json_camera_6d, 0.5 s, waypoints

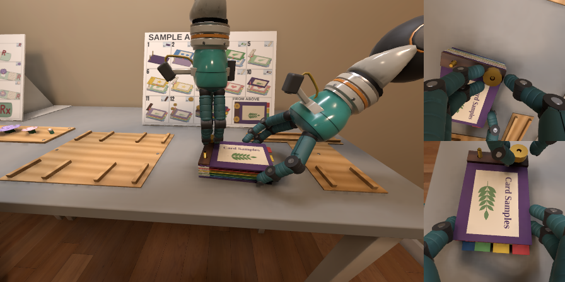R 88 29 276, -68 60 42, 3 -55 83, 86, tips 0 -53 145, 12 51 146, -12 50 146. L -4 -17 297, -1 87 50, -12 -49 86, 24, tips 0 21 145, 12 -21 146, -12 -20 146. Base. Head -3 30. Camera 189, 0 -87 -50
{"right": {"position": [0.088, 0.029, 0.276], "rotation": [-0.733, -0.578, -0.358, 0.031, -0.554, 0.832], "gripper": 0.086, "thumb": [0.000, -0.053, 0.145], "index": [0.012, 0.051, 0.146], "middle": [-0.012, 0.050, 0.146]}, "left": {"position": [-0.004, -0.017, 0.297], "rotation": [-0.993, 0.056, -0.108, -0.122, -0.493, 0.861], "gripper": 0.024, "thumb": [0.000, 0.021, 0.145], "index": [0.012, -0.021, 0.146], "middle": [-0.012, -0.020, 0.146]}, "base": [0.000, 0.000, 0.000], "head": [-0.052, 0.522]}

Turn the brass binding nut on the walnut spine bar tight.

{"right": {"position": [0.088, 0.029, 0.276], "rotation": [-0.733, -0.578, -0.358, 0.030, -0.553, 0.833], "gripper": 0.072, "thumb": [0.000, -0.047, 0.146], "index": [0.012, 0.046, 0.146], "middle": [-0.012, 0.044, 0.146]}, "left": {"position": [-0.005, -0.016, 0.296], "rotation": [-0.332, 0.469, -0.819, -0.943, -0.169, 0.286], "gripper": 0.026, "thumb": [0.000, 0.022, 0.145], "index": [0.012, -0.021, 0.146], "middle": [-0.012, -0.021, 0.146]}, "base": [0.000, 0.000, 0.000], "head": [-0.052, 0.522]}
